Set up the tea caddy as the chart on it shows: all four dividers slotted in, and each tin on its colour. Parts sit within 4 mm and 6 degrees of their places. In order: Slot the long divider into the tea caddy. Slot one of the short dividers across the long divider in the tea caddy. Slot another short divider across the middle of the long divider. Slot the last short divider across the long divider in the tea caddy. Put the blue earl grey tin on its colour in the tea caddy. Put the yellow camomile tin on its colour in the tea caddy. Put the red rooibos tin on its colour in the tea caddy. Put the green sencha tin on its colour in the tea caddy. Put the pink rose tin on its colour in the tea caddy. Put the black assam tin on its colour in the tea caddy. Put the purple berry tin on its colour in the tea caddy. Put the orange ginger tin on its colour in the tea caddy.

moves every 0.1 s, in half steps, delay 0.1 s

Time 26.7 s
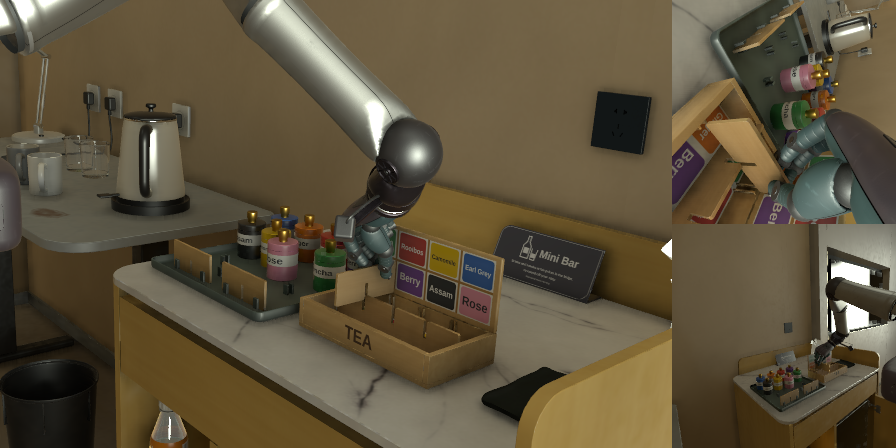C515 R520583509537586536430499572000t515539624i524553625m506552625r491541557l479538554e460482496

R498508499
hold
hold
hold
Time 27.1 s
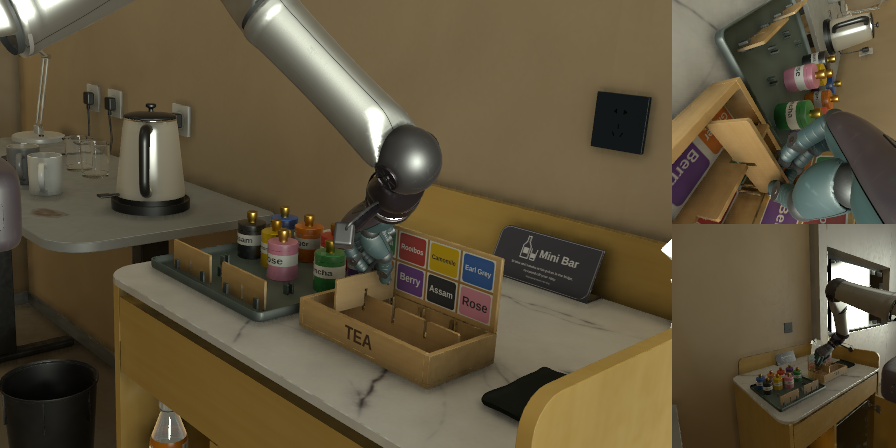C515 R520585509537586536430499572000t515539624i524553625m506552625r491541557l479538554e461482496

hold
R501508498
R501518498
R501530498
R499534497
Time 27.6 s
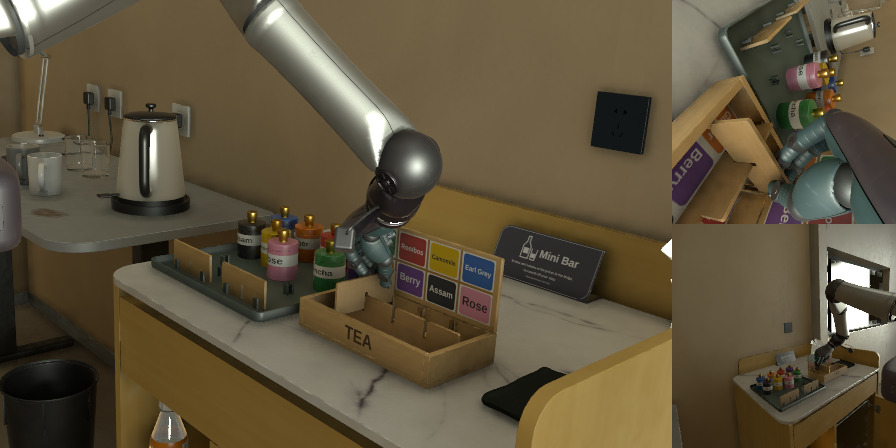C515 R521586509537586536430499572000t515539624i524553625m506552625r491541557l479538554e461483496

R498532499
R498526499
hold
hold
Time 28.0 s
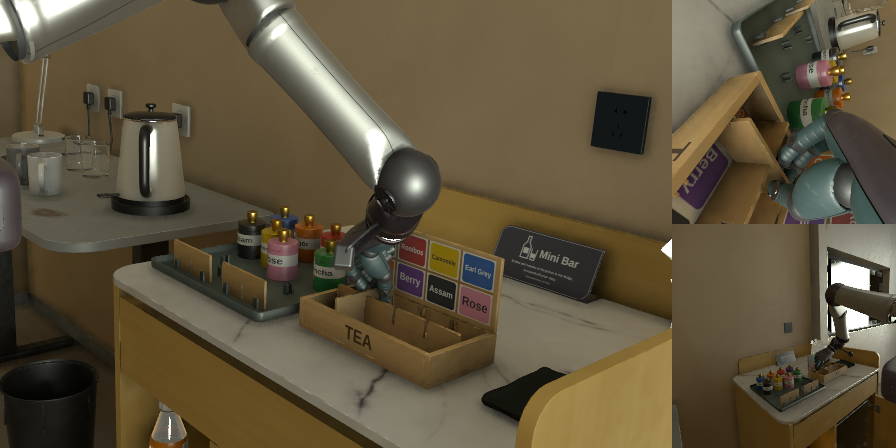C515 R521592509537586536430499572000t515539624i524553625m506552625r491541557l479538554e463487496

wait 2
Rt501510496i499495498m500495497
Rt500501500i500499500m500499500
R498496499t500498500i500502500m500502500
R498490499t500496500i500504500m500504500
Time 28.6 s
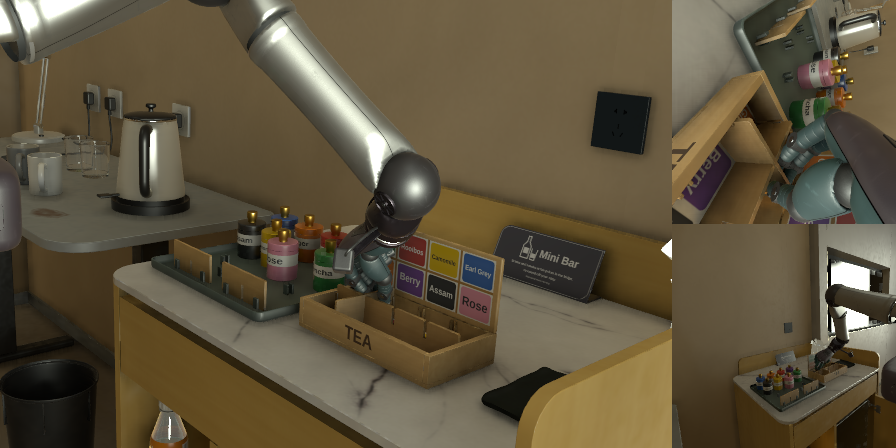C515 R521592509537586536430499572001t515538624i524554625m507553626r491541557l479538554e463487496

R491468503500506500500t500490500i501512501m500513500r500500502l500500501
R482448510500512500500t500487500i500514500m500515500r500499504l500500502
R461444522500526500500t500491500i500510500m500510500l500501504
R445454533500538500500t500497500r499500506
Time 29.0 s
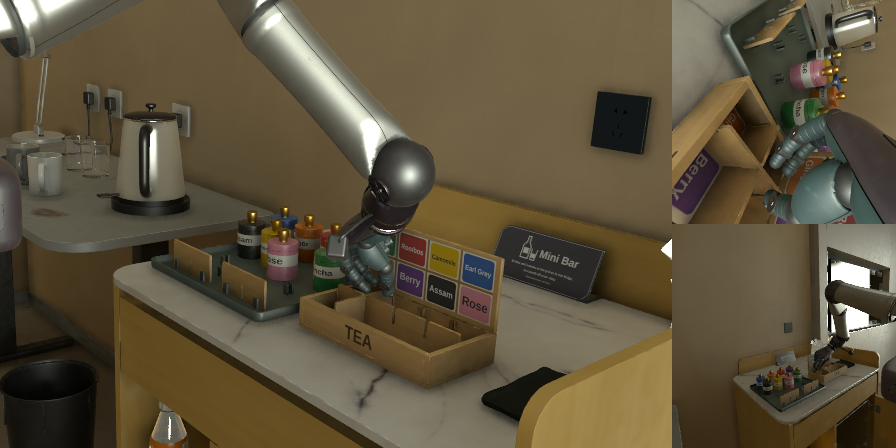C515 R519586510539586534435499576027t515526624i524567625m506568626r491540561l479538556e459481498

R429470542500548500500r499501504l500500503
R423482545500552500500r500501503l500500502
R419490547500552500500r500500502
R417494546500552500500
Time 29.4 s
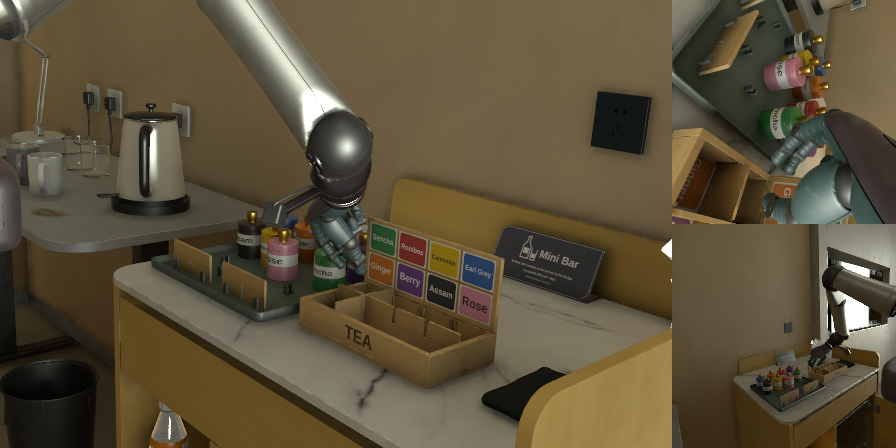C515 R509582516546586524454499589027t515526625i524568625m506568626r490541565l479539559e449472502

R417496546499552502500e406454534
R418496544499552502500e401460533
R420498545499552502500
R420498545500554500500
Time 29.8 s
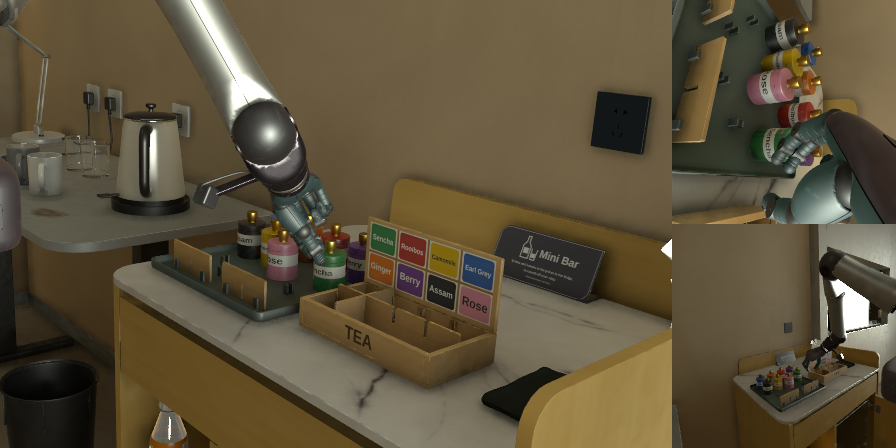C515 R497582523550586510481499598027t515526625i524568625m506568626r490540566l479539559e435464507

R420496545500554500500
R420496545500554500500
R421496546499552502500
R421496546499552502500
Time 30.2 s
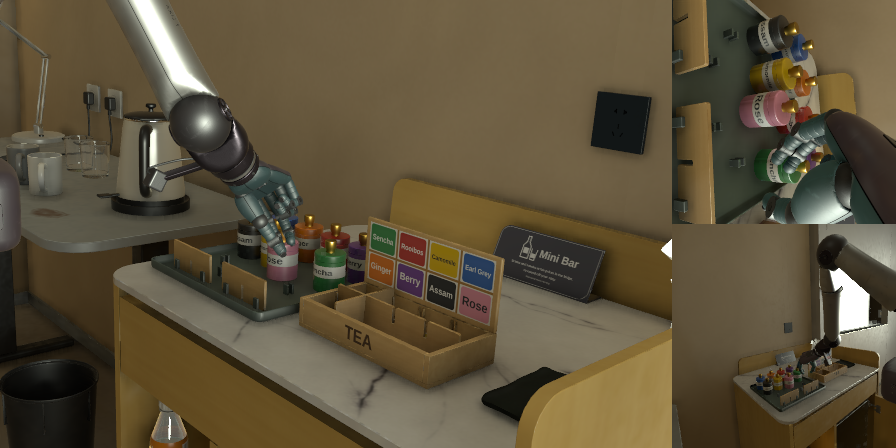C515 R484581530551586495511499599027t515526625i524568625m506568626r490540566l479539559e417459511

R423496545502552501500
R423496545502554501500
R423496545500554500500
R423496548500554500500
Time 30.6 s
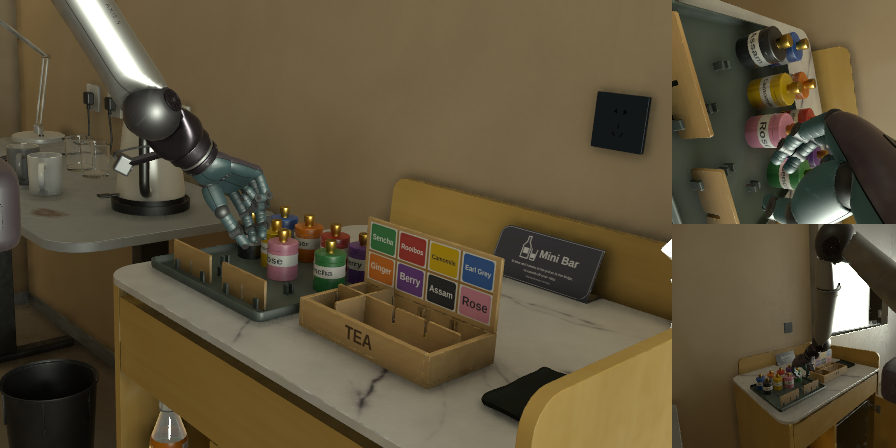C515 R470581538546586479542500591027t515526625i524568625m507568626r490540566l479539559e388462516

R422496549500552500500
R423498548502552501500
R432506541502546501500
R447514532500540500500
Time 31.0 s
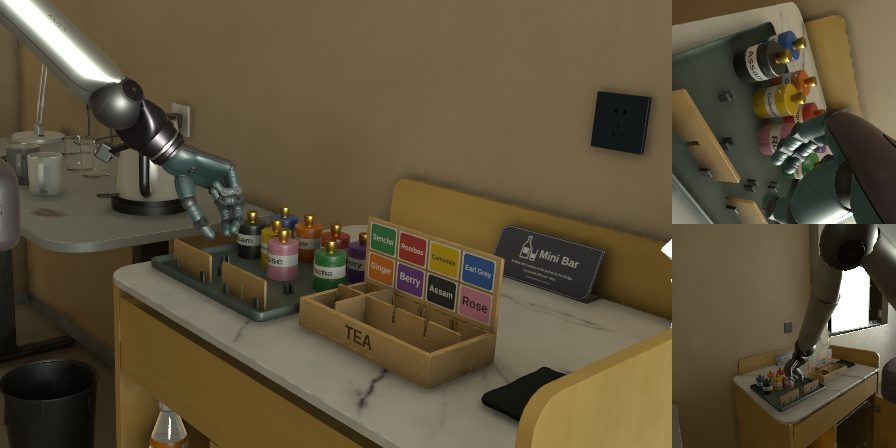C515 R460581544538587468564500577027t515526625i524568625m506568626r490540566l479539559e367472517

R468514520501526498500
R485510509
R494504501500506500500
hold
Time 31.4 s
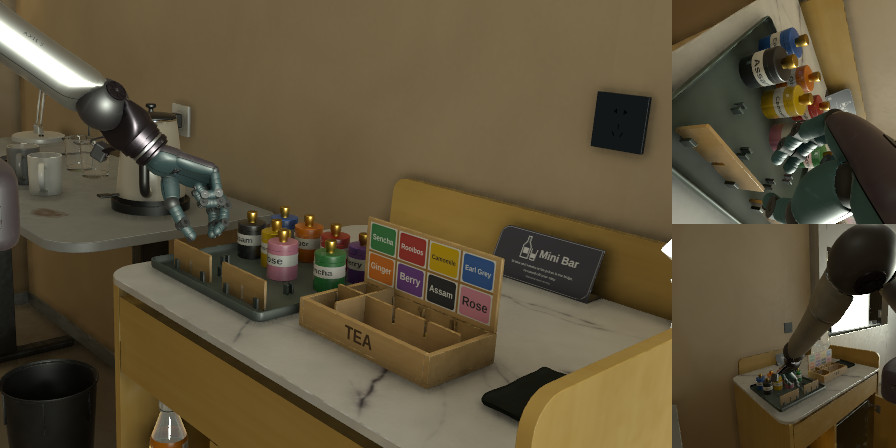C515 R454583547534587463574500567027t515526625i524568625m507568626r490540566l479539559e352486516

hold
hold
R499516497t500505500i500495500m500494500
R499532497
R499546497t500505500i500495500m500494500
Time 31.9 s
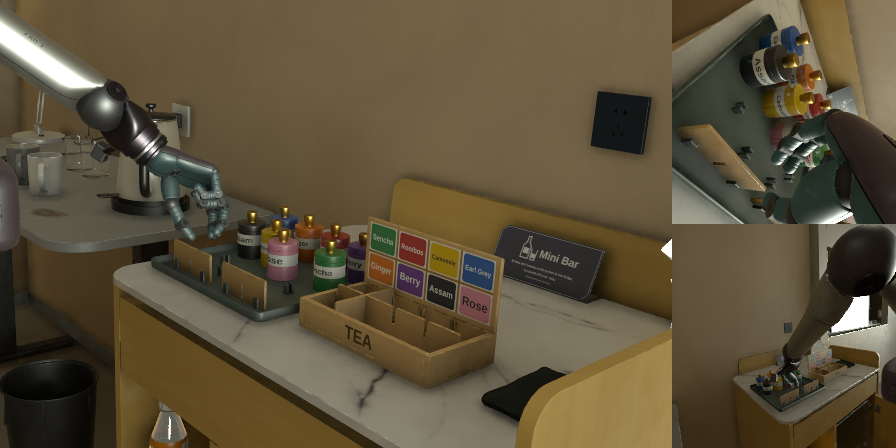C515 R454584547533587463575500567025t515527625i524567625m507567626r490540566l479539559e352486517

R499546497t500505500i500495500m500494500
R501538498t500505500i500495500m500494500
R501528498t500505500i500495500m500494500
Rt500505500i500495500m500494500
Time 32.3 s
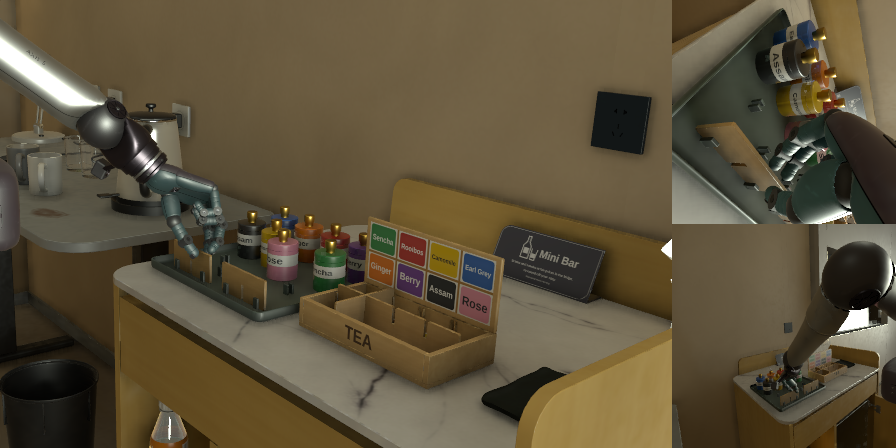C515 R454591547533586462575500567011t515533625i524560625m507558626r490540566l479539559e353491519

Rt499505500i500495500m500494500
Rt499505500i500495500
Rt500500499i500494500m500499499
R499500497t501509497i499497499m499495497r500500499
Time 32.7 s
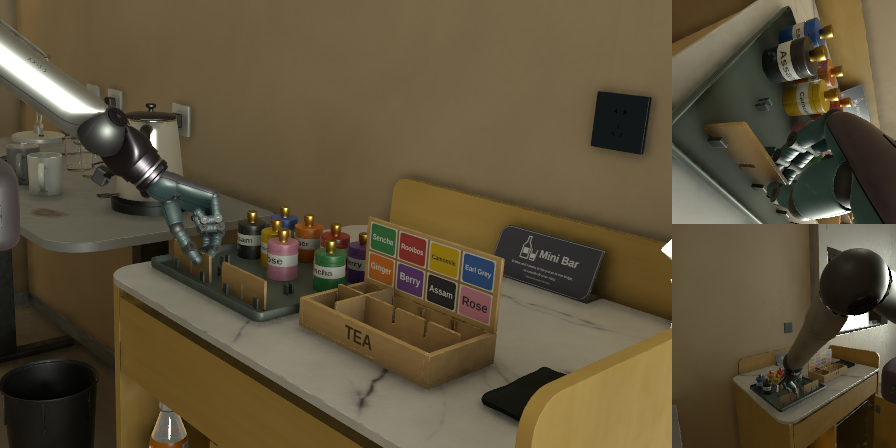C515 R454593547533587462575500567002t515537625i524555626m507553627r490540566l479539559e353493519

Rt502517493i498494497m499491495r500500497l500500498
Rt503524490i497492495m499489494l501500497
Rt503522491m499489494r500500497
Rm498488494r500500497l501501497
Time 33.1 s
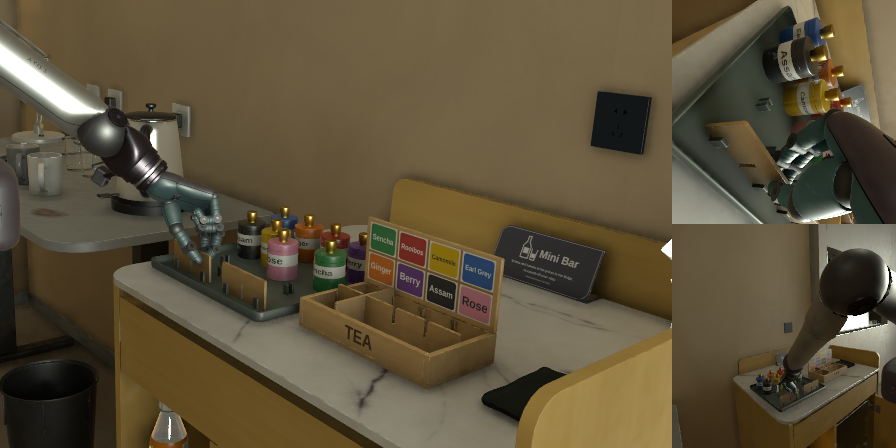C515 R454593547533587462575500567000t515539624i524553625m507553626r490540564l479539558e353493519

hold
Rr500500497l500500498
Rr500501497l500500498
hold
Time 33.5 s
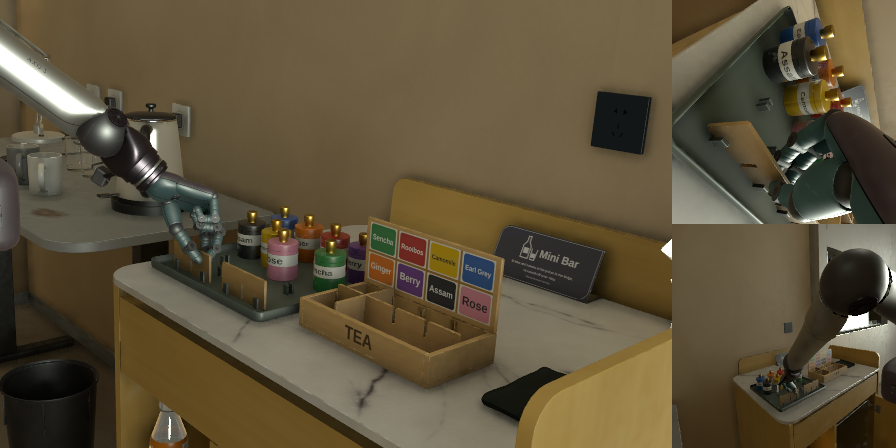C515 R454593547533587462575500567000t514539624i523553625m504552626r490541559l479540554e353493519

Rr500501497l500501498
hold
hold
Rt503521492r500501499l500501499
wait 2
R501498496r499501499l501499502
hold
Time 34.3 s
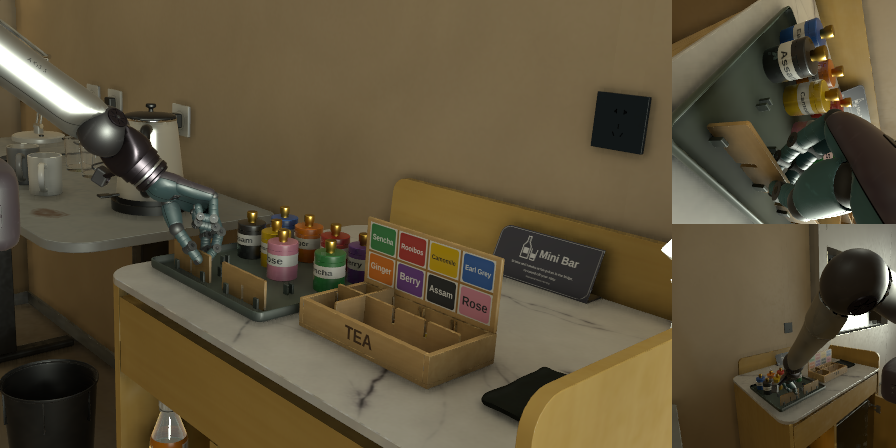C515 R454593547533587462575500567000t514539624i523553625m504552626r490542556l478541552e353493519

hold
Rl501498501
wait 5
R501476498
R502452497500498500500
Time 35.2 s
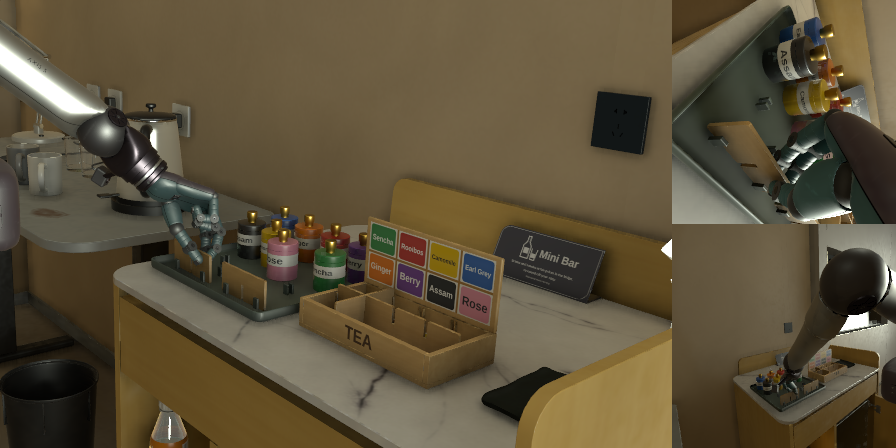C515 R454593547533587462575500567000t514539624i523553625m504552626r490543556l479539553e353492519

R507434493501488498500
R517432482500478500500
R537440469500466500500
R556450455500458500500
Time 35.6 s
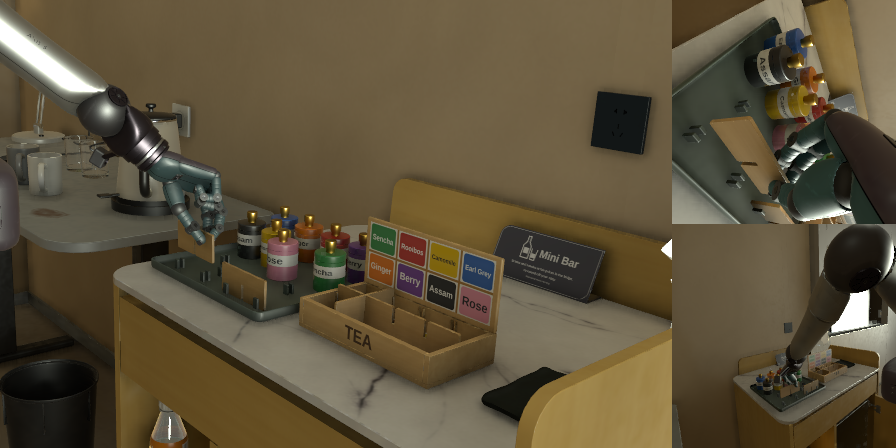C515 R456583546537586466568500574000t515539624i523554625m504552626r490543556l479539553e358479517

R572462445498452499500
R577472441500450500500
R581480439500448500500e688406466
R581486439500448500500e686428457
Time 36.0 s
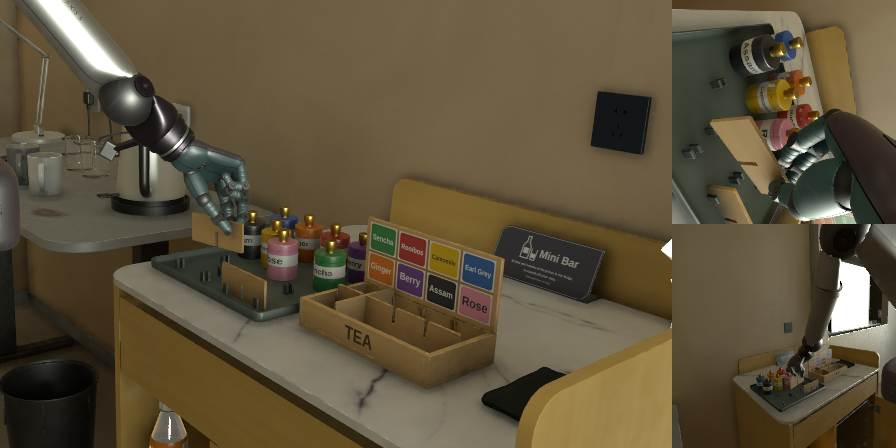C515 R469578537545586476546501589000t515539624i523554625m504552626r490543556l479539553e385460514

R581488439500448500500
R580490437500450500500
R582490437502450501500
R583492435502450501500
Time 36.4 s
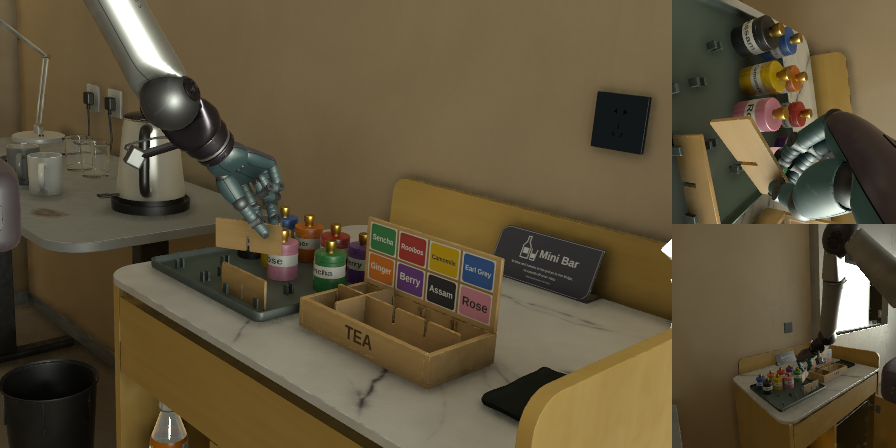C515 R482576529550586489520501598000t515539624i523554625m504552626r490543556l479539553e412453506

R585492434500448500500e631496440
R586494432500448500500e615508446
R586494432500448500500e605518454
R586494432499450502500
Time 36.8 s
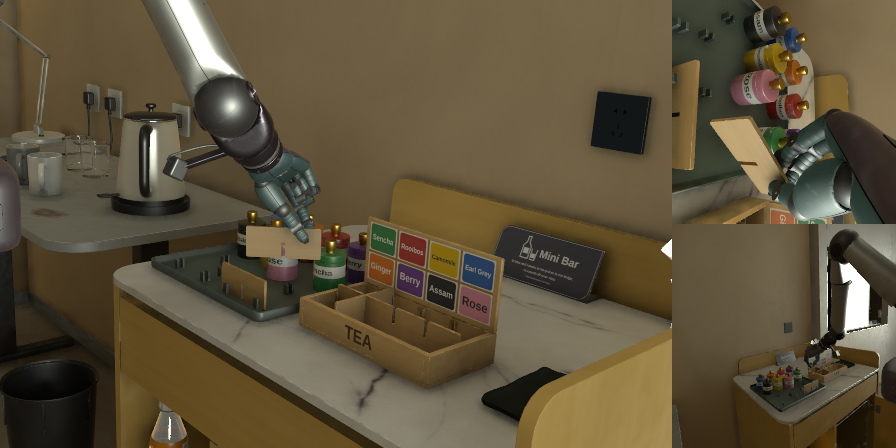C515 R496575520552585504491501600000t515539624i523554625m504552626r490543556l479539553e432453497

R586494432497450501500
R584494431497450501500
R585494434497450501500
R586494432497450501500
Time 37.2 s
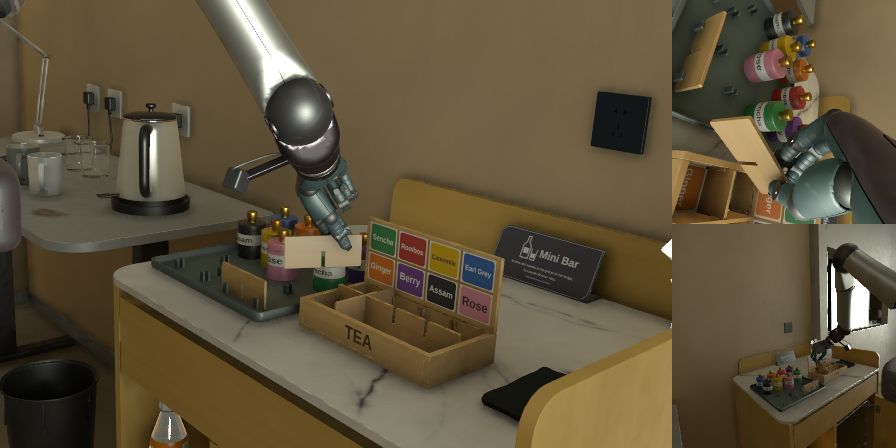C515 R510574510549585517465502593000t515539624i523554625m504552626r490543556l479539553e446458491

R585496434498450499500
R583498435500450500500
R575502441500454500500
R562506450500462500500
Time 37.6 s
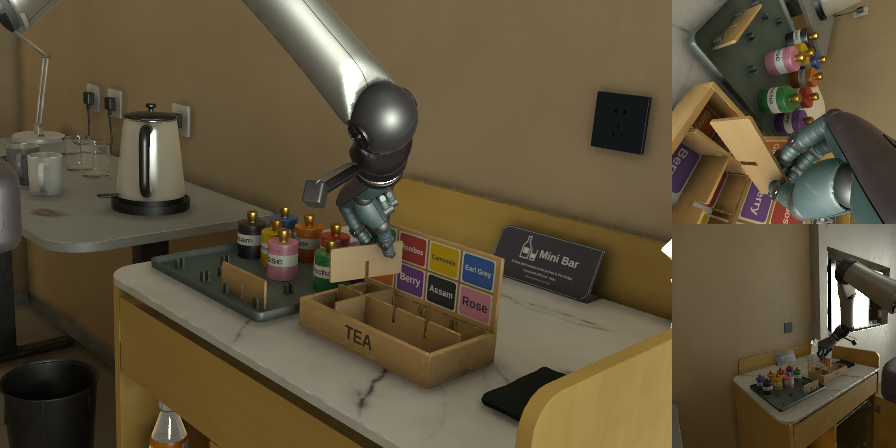C515 R524574501543586529440502580000t515539624i523554625m504552626r490543556l479539553e459468486

R541514467498476499500
R521520483
R506522494
R499520497500498500500
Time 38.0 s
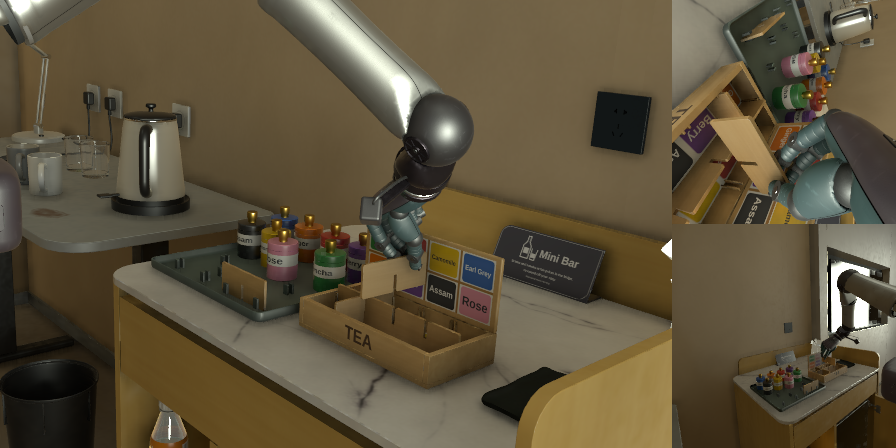C515 R529576497540586533432503573000t515539624i523554625m504552626r490543556l479539553e465474483

R498516499
R498510499
hold
R498502499
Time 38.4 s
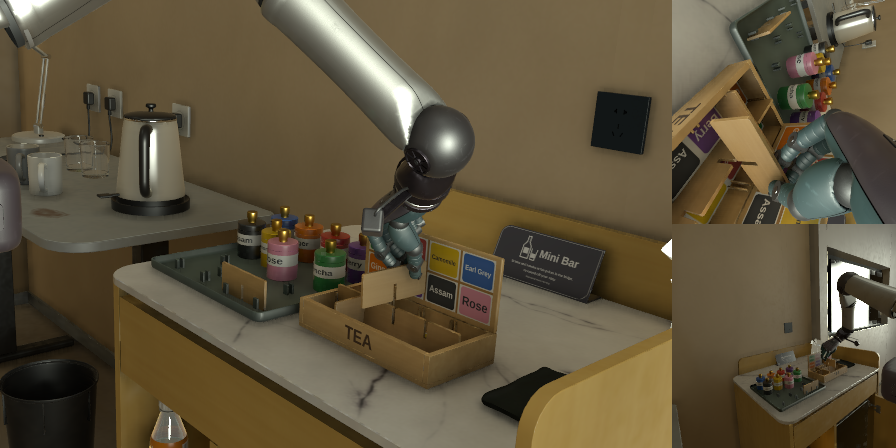C515 R529579497539586533432503573000t515539624i523554625m504552626r490543556l479539553e466476483

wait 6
R497498501
hold
hold
R501504503499492502500
R504510505498486503500
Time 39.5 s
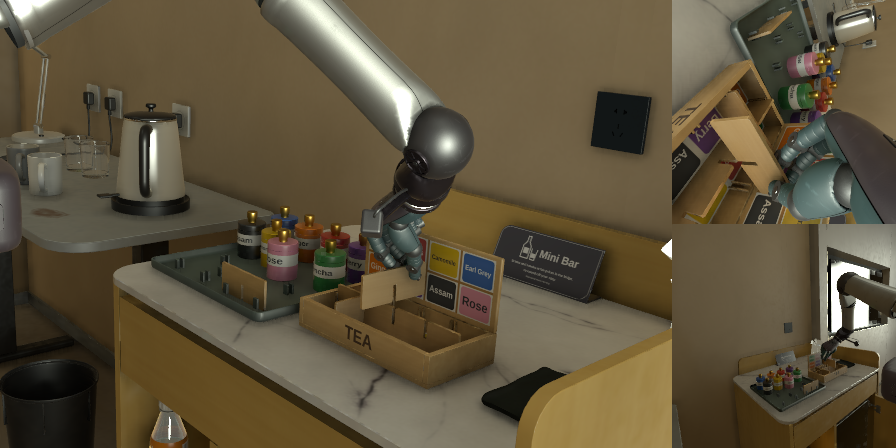C515 R529579497539586533432503573000t515539624i523554625m504552626r490543556l479539553e466476483

R505516503498486503500
R503516502
R500516500
R498516499
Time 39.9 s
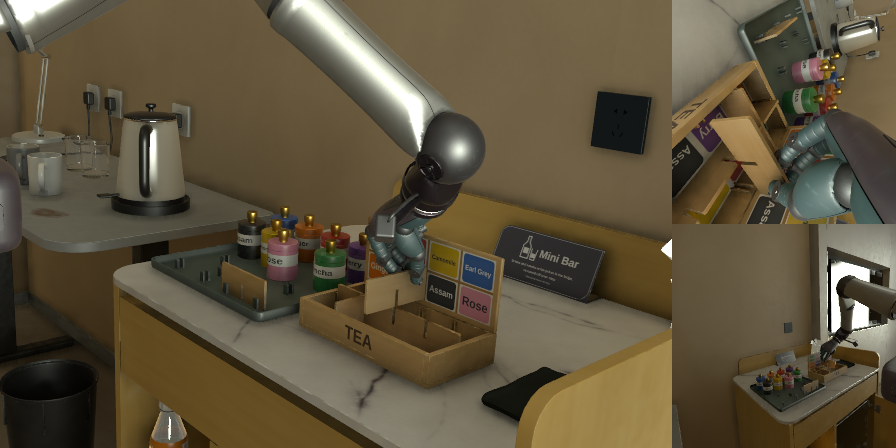C515 R530581498536587535427503569000t515539624i523554625m504552626r490543556l479539553e468479483

R498514499
R498512499
R497510501
R497508501
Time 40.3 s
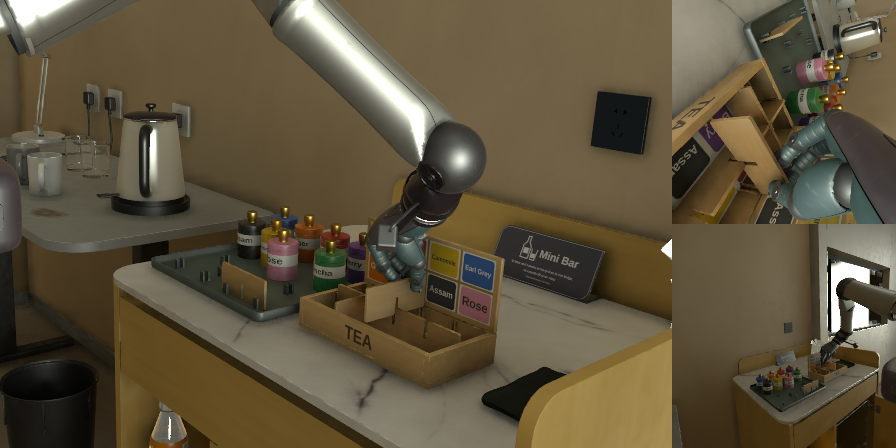C515 R530584498536587535427503568000t515539624i523554625m504552626r490543556l479539553e468481483

hold
R498502499
hold
hold
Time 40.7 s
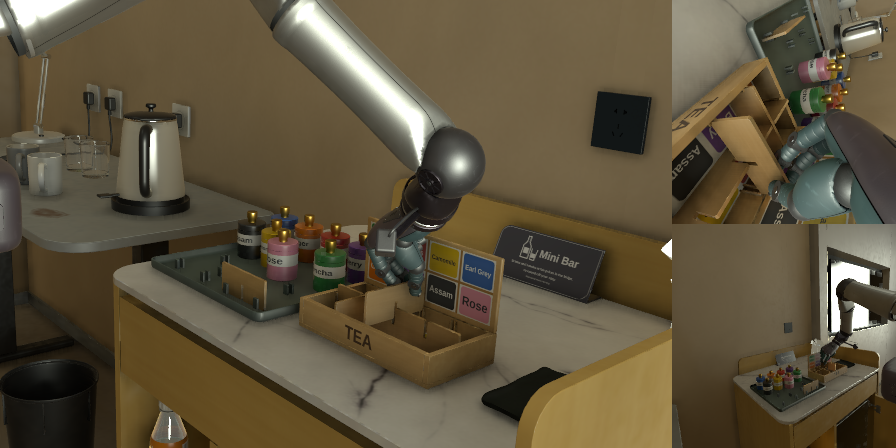C515 R529585498536587535427503568000t515539624i523554625m504552626r490543556l479539553e469482483

hold
R498508499
R500518500
R500528500
R500532500
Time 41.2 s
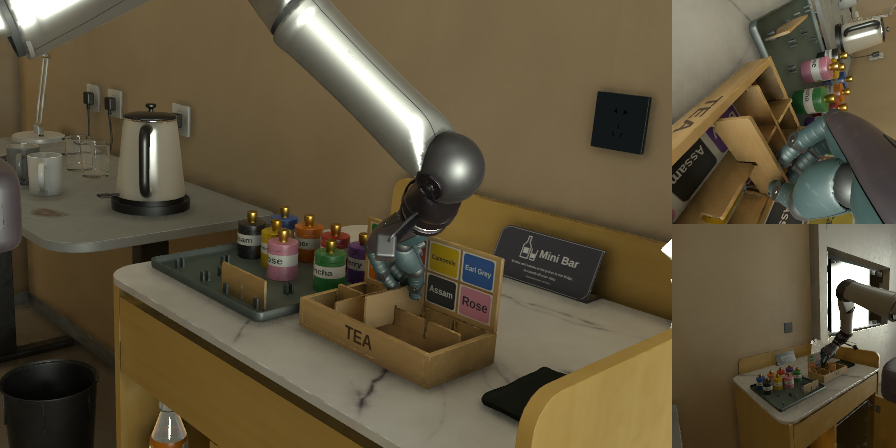C515 R530587498536587535427503568000t515539624i523554625m504552626r490543556l479539553e469483483

R498532499
R498526499
hold
hold
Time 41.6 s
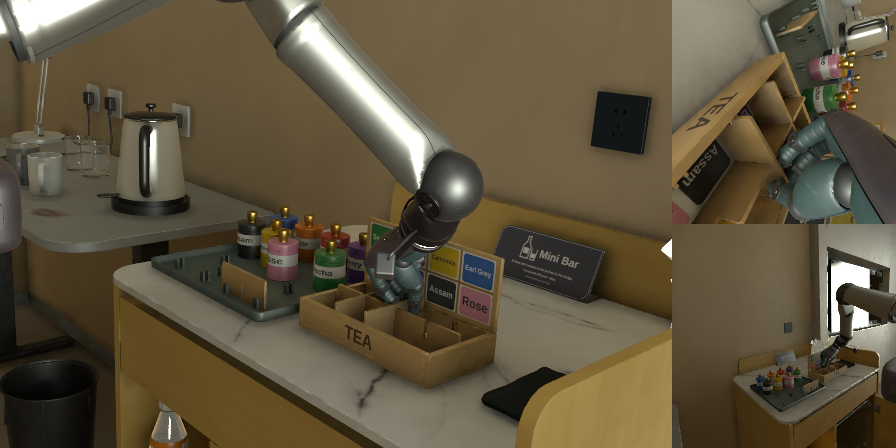C515 R530591498536587535427502568000t515539624i523554625m504552626r490543556l479539553e471486483

hold
R498502499
hold
Rl500499501
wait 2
R498500499t501511496i499496498m501494497
R498498499t499500500i500499500m500499500l500501500
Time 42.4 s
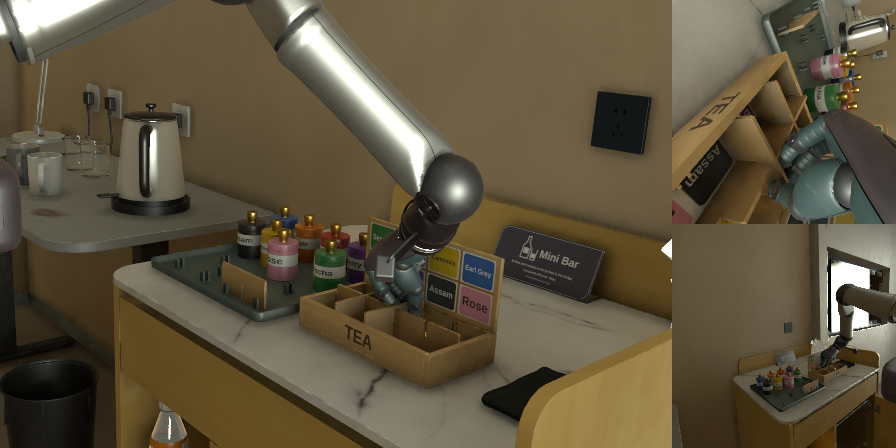C515 R530592498535587535427502568000t515539624i523554625m504552626r490543556l478538554e471487483

R498496499t500498500i500502500m499502500
R498490499t500496500i500504500m499504500
R492472502500504500500t500490500i501512501m499513500r500499502l501500501
R485454505500510500500t500487500i501515500m501515500r501497503l501501503
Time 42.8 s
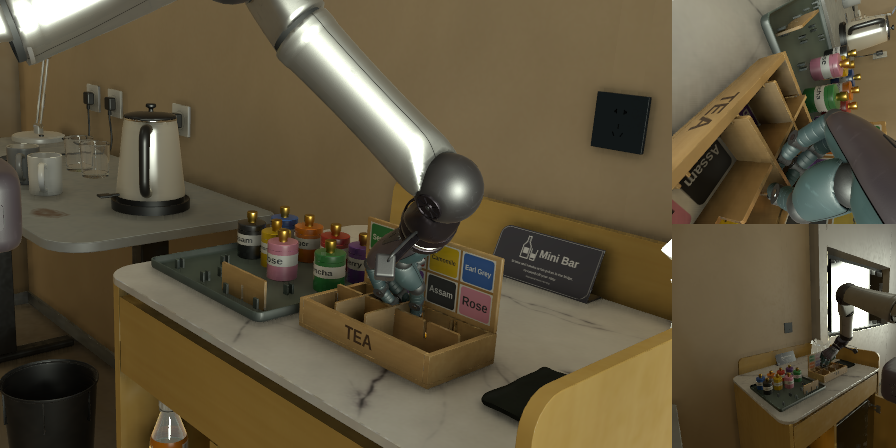C515 R530591498536587535427502569009t515534624i523559625m503557626r490542556l478538554e470486483

R473448511501524498500t500491500i500510500m502511500r500498506l501500503
R462454518501536498500i500503500r500499504l501501503
R451468523503544499500m502501499l500500503
R445480526502548501500r500501504l501500502
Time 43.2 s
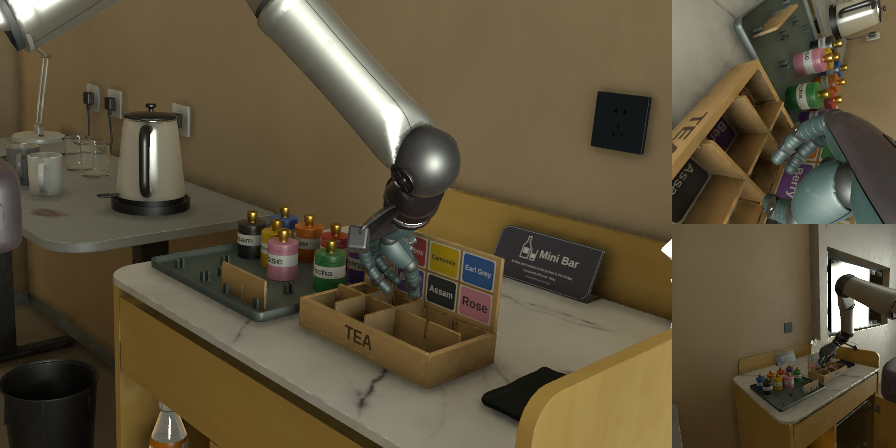C515 R525584500541586529439502580028t515525624i524568626m505568626r490540561l478539558e464475486

R440488525502550501500t500501500
R439492527500550500500r500500502
R439494527500550500500r500500502
R438496529500550500500
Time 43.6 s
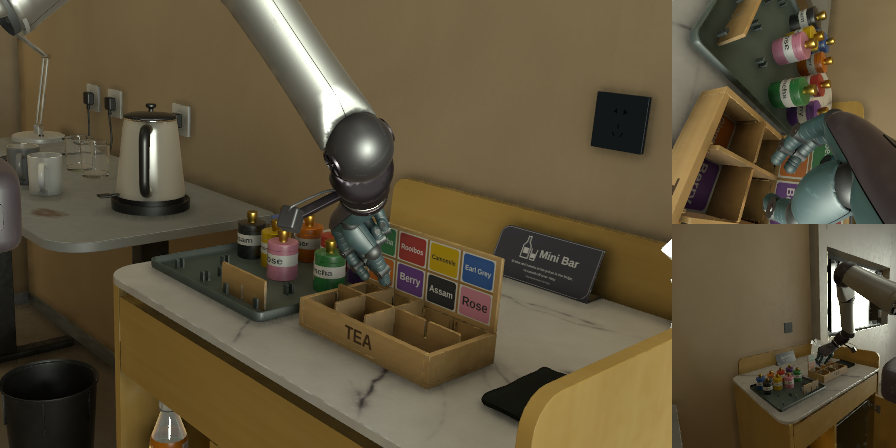C515 R517582504547586519460502592027t515526624i524568626m506568625r490541565l479539559e457468488

R439498527500550500500r500499501
R440498525500550500500
R440496525502550501500
R440496525502550501500
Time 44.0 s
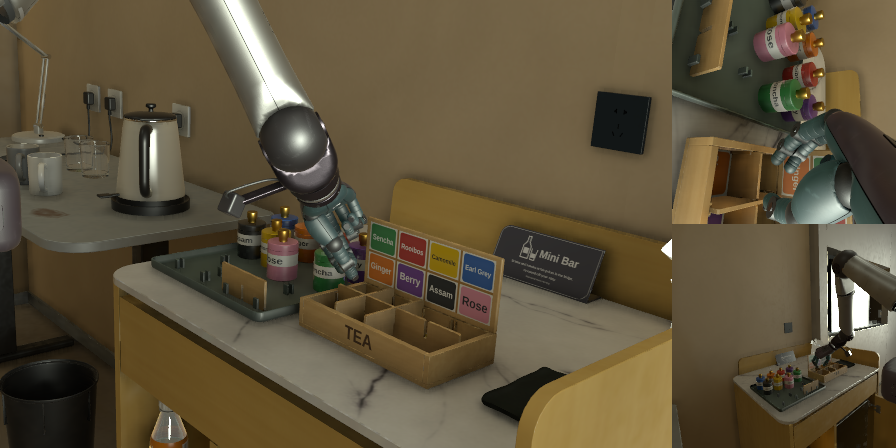C515 R507582508550586504491501600027t515526624i524568626m506568625r490540566l479539559e445459493

R440496525500550500500e426478543
R441498528500550500500
R442496526500550500500
R442496526500550500500
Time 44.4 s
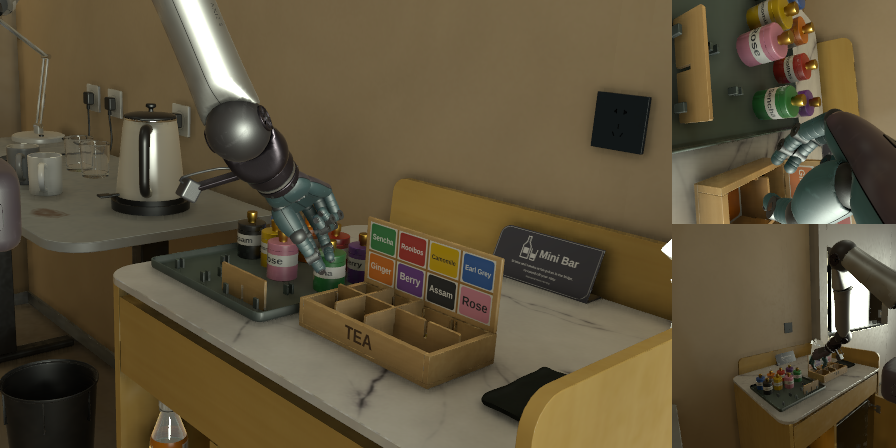C515 R498581513549586490518501598027t515526624i524568626m506568625r490540566l479539559e433456499

R443496525500550500500
R443496525501550498500
R445496526501552498500
R445498526501552498500
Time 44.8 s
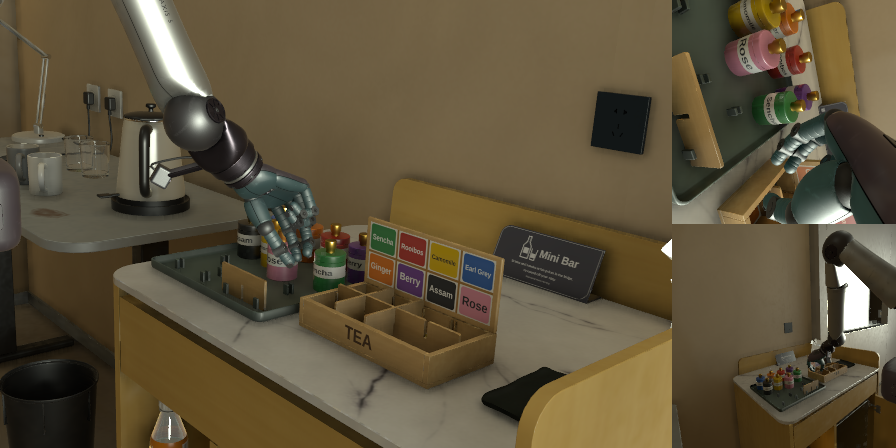C515 R490581516546586479541501591027t515526624i524568626m506568625r490540566l479539559e421455506

R445500526502552501500
R447502525502550501500
R455510521503544499500
R465514517501538498500
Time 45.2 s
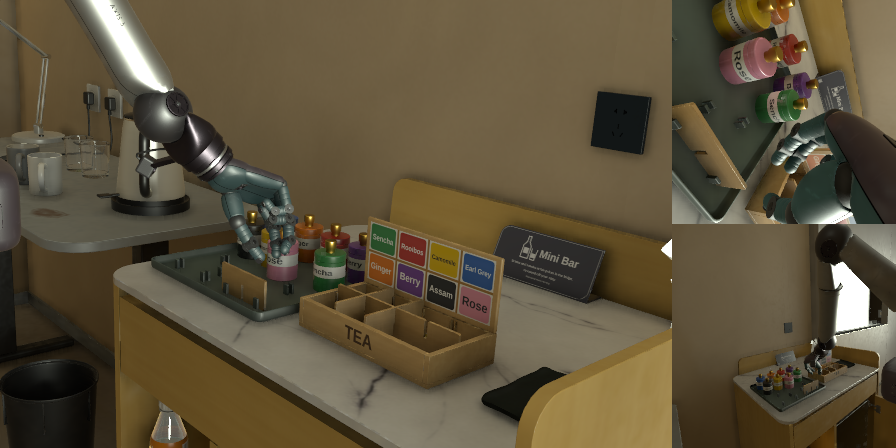C515 R480581520537587466567501574027t515526624i524568626m506568625r490540566l479539559e395462516

R479512510
R489508505500514500500
hold
hold
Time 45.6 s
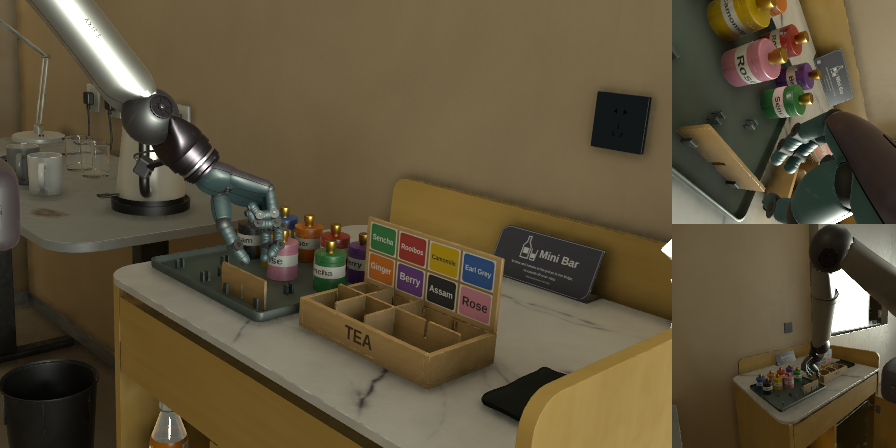C515 R477583521533587463575500567027t515526624i524568626m506568625r490540566l479539559e386468520

hold
R499498497
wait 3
R501498496
hold
hold
R499516497t500505500i500494500m500496500
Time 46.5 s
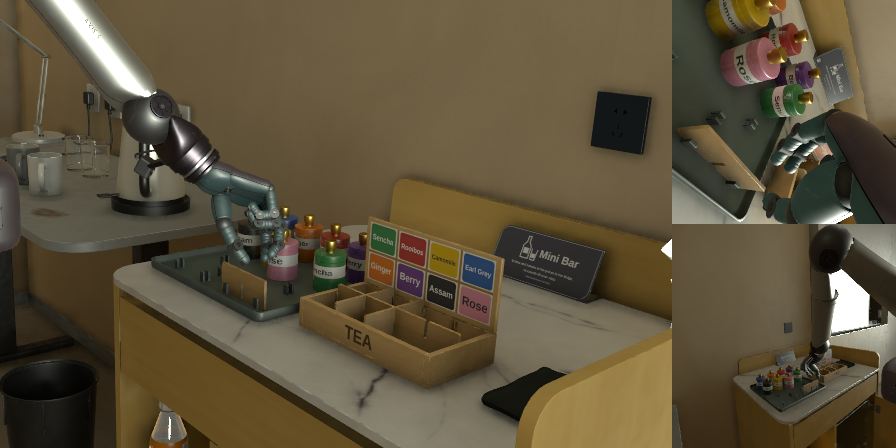C515 R477583521533587462575500566027t515526624i524568626m506568625r490540566l479539559e386469520

R499534497
R499546497t500505500i500494500m500496501
R499546497t500504500i500494500m500496501
R499538497t500504500i500494500m500495500
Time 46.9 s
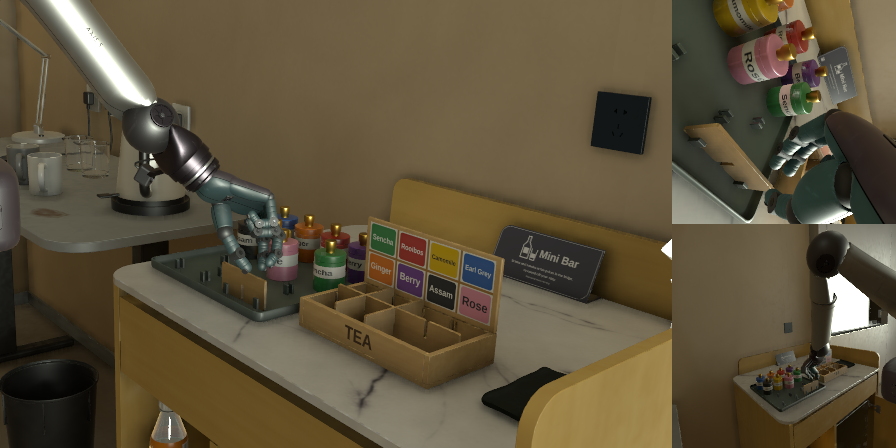C515 R477587521533587462575500566018t515531624i524562626m506565625r490540566l479539559e387472522

R499528497t500504500i500494500m500494500
Rt500505500i500493500m500494500
R499508497t500505500i500494500m500495500
Rt500505500m500494499
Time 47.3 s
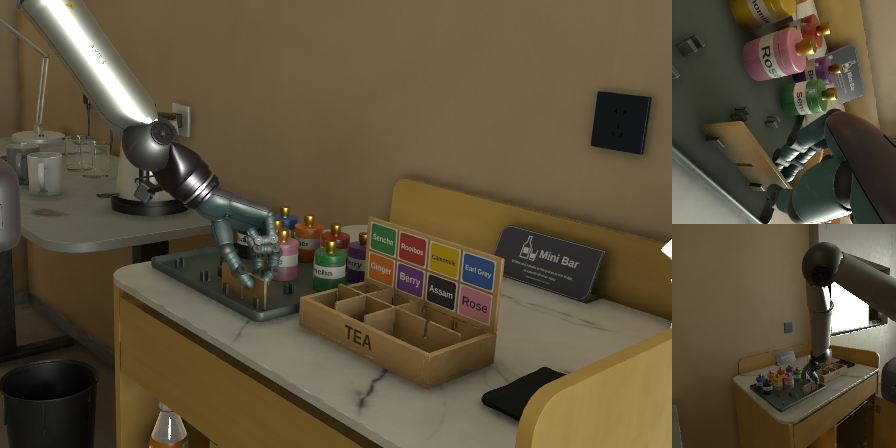C515 R477593521533587463575500566005t515536625i524554626m506557626r490540566l479539559e388476525

Rt500500499i499498499m500494500
Rt501508497i498493497m500497498
Rt502516494i497489496m500495497r500500497l500501498
Rt503523491i497487495m499493495l501500497
